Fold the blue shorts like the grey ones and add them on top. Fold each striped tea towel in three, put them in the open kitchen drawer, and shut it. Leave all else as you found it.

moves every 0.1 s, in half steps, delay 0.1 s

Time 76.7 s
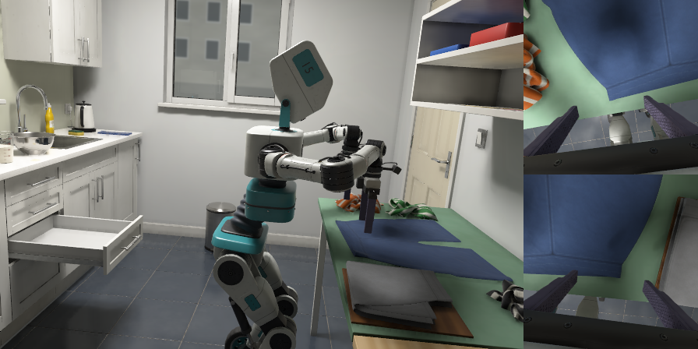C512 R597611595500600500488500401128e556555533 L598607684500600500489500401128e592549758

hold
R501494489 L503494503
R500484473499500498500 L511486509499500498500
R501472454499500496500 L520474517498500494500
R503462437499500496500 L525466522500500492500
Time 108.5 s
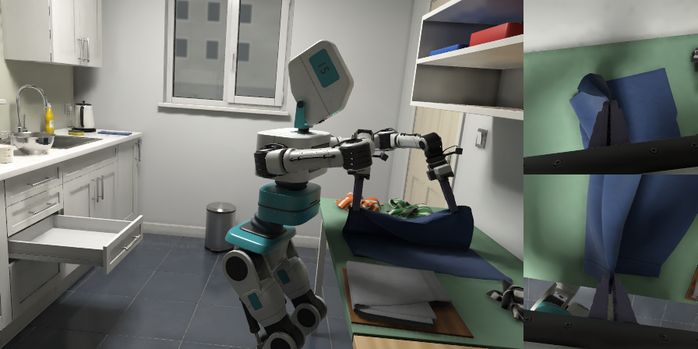C512 R596606627500600500495500400008e572544556 L686599621539590481486485402002e644548708

R509500523500492500500 L511498553500490500500 B500500475
R510498522500490500500 L509498554500490500500e495494541 B500500476
R510500522502490499500 L509500554500490500500 B500500476
R509500524502490499500 L512500555500492500500 B500500476
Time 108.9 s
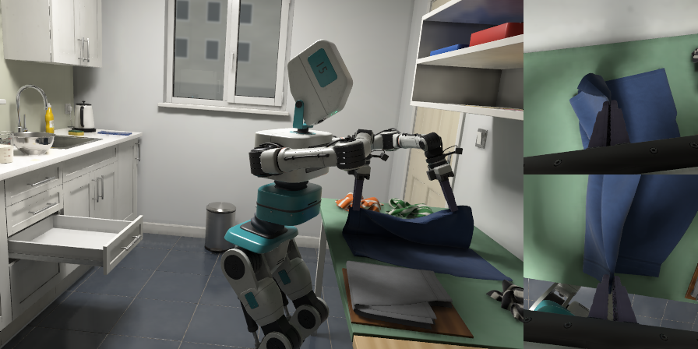C512 R596606627500600500494500400008e567544557 L686599621540590480487484402002e647547708

R509500524500490500500 L511502553501492502500 B500500477
R509498523500490500500 L511500551501490502500 B500500477
R508500521500492500500 L511500551500490500500 B500500477
R510500520500492500500 L510500549500492500500 B500500478
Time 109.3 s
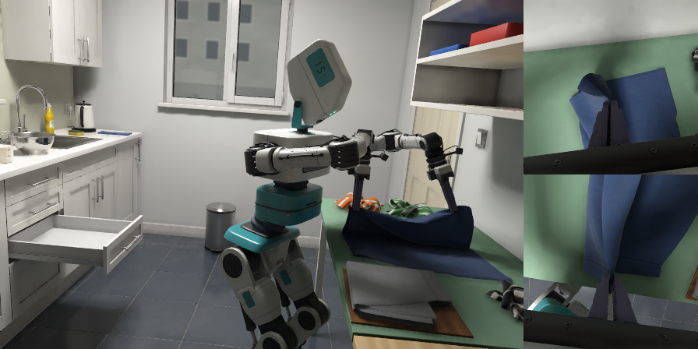C512 R596606627500600500494500400008e563544559 L686599621539590480486484402002e650549709

R510500522500490500500 L510500549500492500500 B500500479
R509500523499490498500 L510500549500490500500 B500500480
R508500521499492498500 L509500547500490500500 B500500480
R507498519500492500500 L510498543502492499500 B500500481
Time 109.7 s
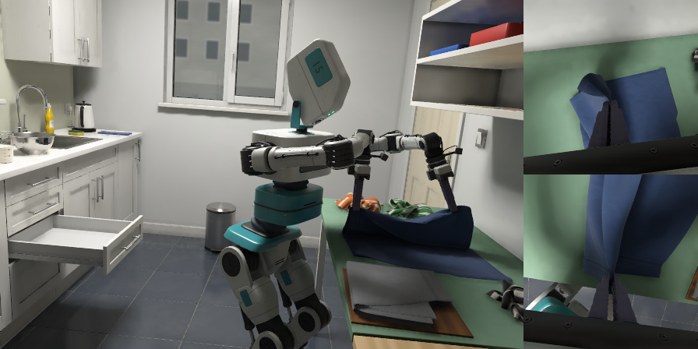C512 R596606627500600500495500400008e560544561 L686599622539590480487484402002e652550709

R507498519501492502500 L510498541502494499500 B500500482
R507500519500494500500 L510500541500494500500e492498536 B500500482
R507500517502494499500 L508500541500492500500 B500500483
R506500515502492499500 L507500538500492500500 B500500485
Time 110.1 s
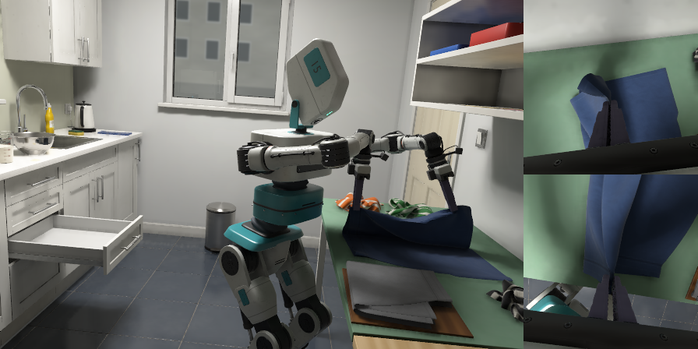C512 R596606627500600500495500400008e557544563 L686599622539590481487485402002e653550709

R506500515500492500500 L508500535500494500500 B500500486
R507500517500494500500 L508500535500494500500 B500500486
R506500515500496500500 L508500533500494500500 B500500487
R504500513500494500500 L506500529500494500500 B500500489
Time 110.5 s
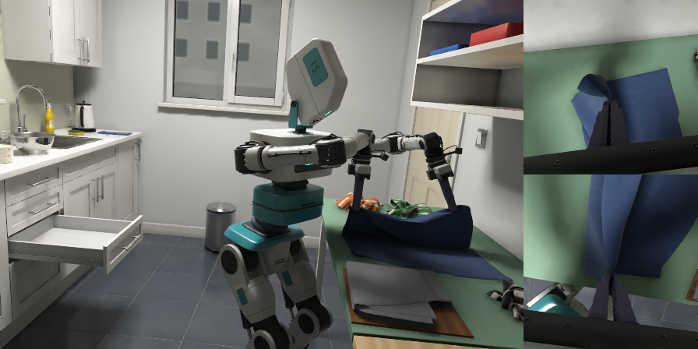C512 R596606628500600500495500400008e556545565 L687599623539590481488484402002e654551710

R503500512500494500500 L506500527500496500500 B500500491
R505498511499496498500 L505500526500496500500 B500500491
R505498509500496500500 L504500522500496500500 B500500492
R502500508500496500500 L503498518500496500500 B500500494
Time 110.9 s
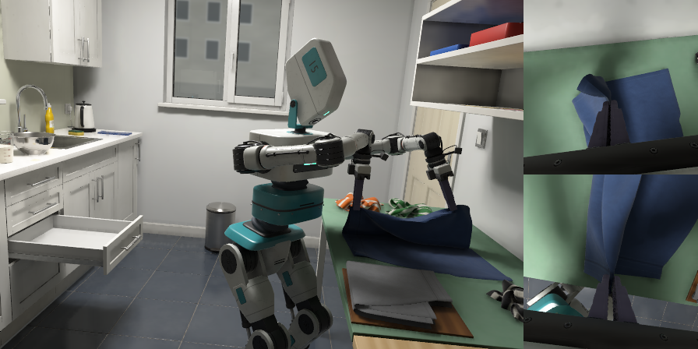C512 R596606628500600500496500400008e554544566 L687599624539590481488484402002e655552711

R502500508 L503498516 B500500495
R502500508500498500500 L503500516500498500500 B500500496
R502500506500498500500 L503500512 B500500497
R501500504500498500500 L502500508500498500500
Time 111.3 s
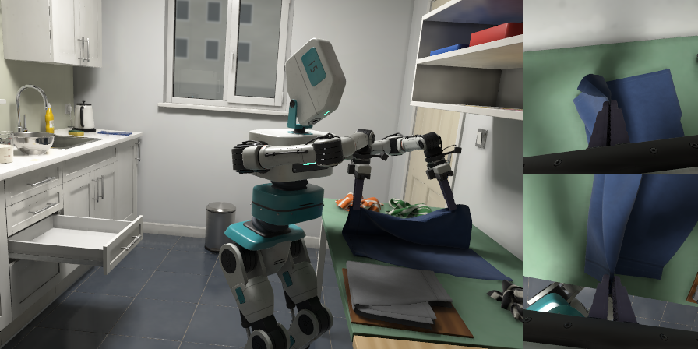C512 R597606629500600500497500400008e554544567 L687599626539590481489484402002e654553712

L500500508
R501500502 L500500506500498500500
R501500504 L501500504
hold
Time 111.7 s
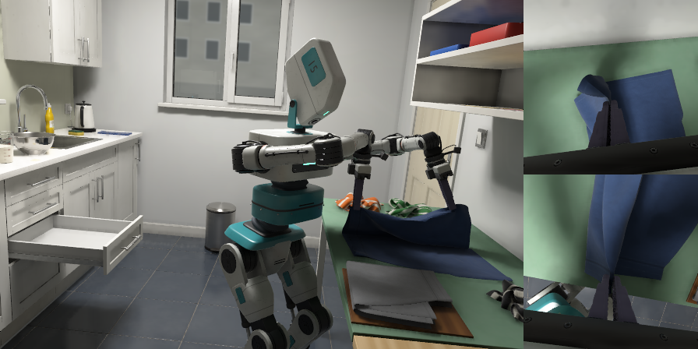C512 R597606629500600500498500400008e554544568 L687599627539590482490484402002e654553713

hold
hold
hold
hold
R500502492502500499500 L499498490
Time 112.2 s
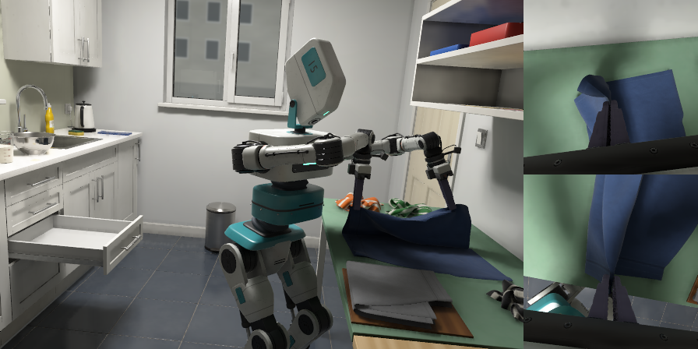C512 R597606629500600500497500400008e554544568 L687599627539590482490485402002e654553713

R499504484504500501500 L500496477502500501500
R501504475506500500500 L500496463504500501500
R501506468506498500500 L502494456504502501500
R499506467506498500500 L501492452504502501500
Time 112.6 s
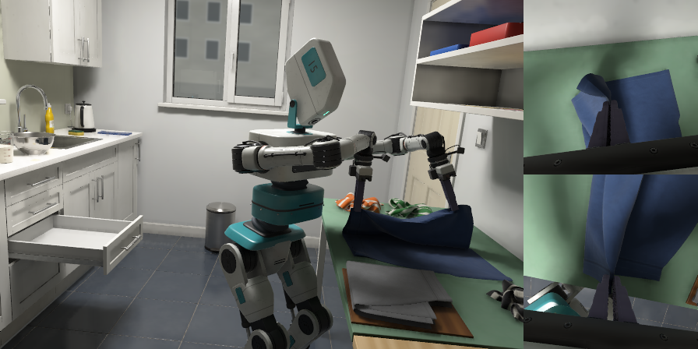C512 R597607624500600504498504400008e551547562 L687598620538591484490487401002e656551704

R499506467506500500500 L501492452504500501500
R501506466506500500500 L501494452504500501500
R501506466506498500500 L499494454502502501500
R501506466506498500500 L499494454502502501500
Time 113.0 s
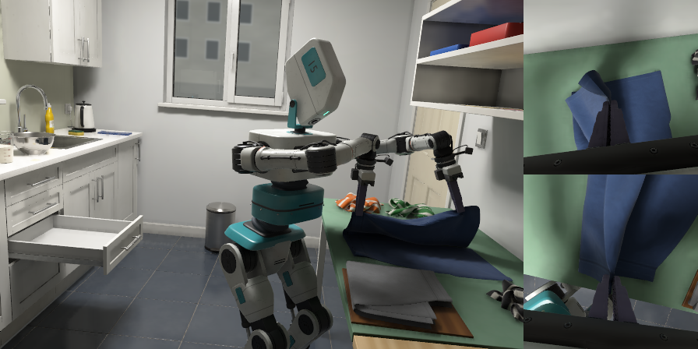C512 R597608617500600509499509400008e547550556 L687597610537592487489490401002e658549692

R499506469508500500500 L501494452504500501500
R499508469508500500500 L501500454504500501500
R500512471506500498500 L500508458504502501500
R501516475506500498500 L500520463503502503500e495496462
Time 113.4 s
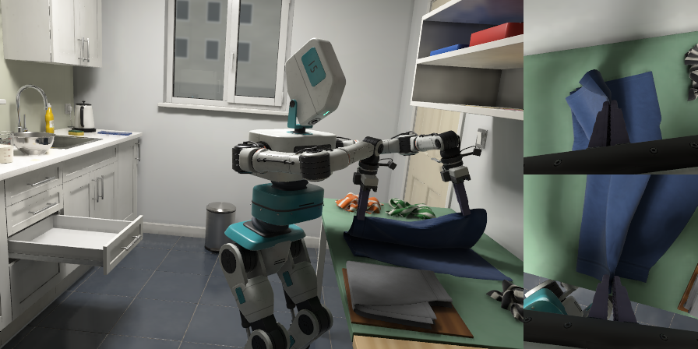C512 R597610610500599515499515401008e542554550 L688597600536593490489494401002e657548680

R499520475506500500500 L501528466503500503500
R500522477506500500500 L501532466504500501500
R500524477506500500500 L501534466505502503500
R500522477506500500500 L501536466
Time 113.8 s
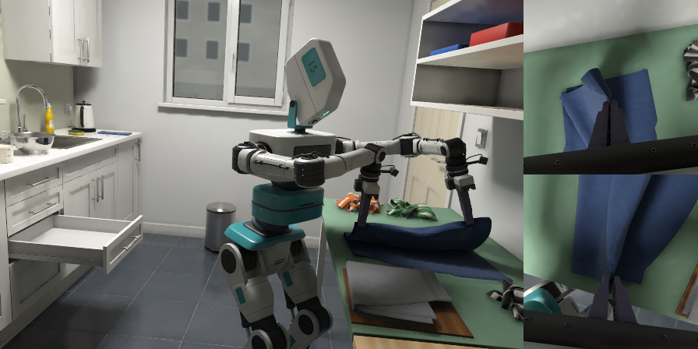C512 R597615605500598520499520402008e538558547 L688604592533594493489497401002e656549671

R500522477506500500500 L501534466503500503500
R500522477506500500500 L499534467505500503500
R500522477508500500500 L499534467
R500522479508500500500 L500536471504502501500
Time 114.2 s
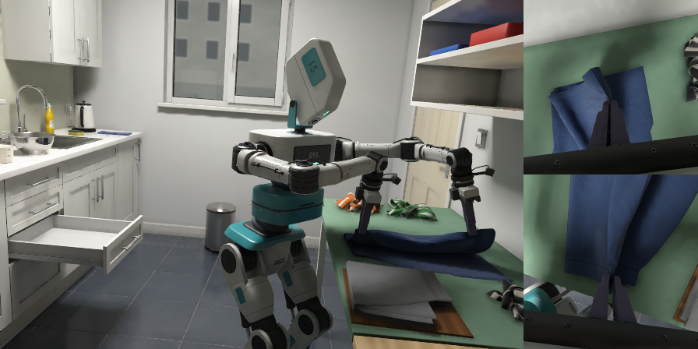C512 R597620600500597525499525403008e534563544 L687612585531595496489500401002e654552662

R499524482506500500500 L500538473505502503500
R499524484506500500500 L500540473
R501524483506500498500 L501540475502500501500
R501522483506500498500 L499540475505500503500
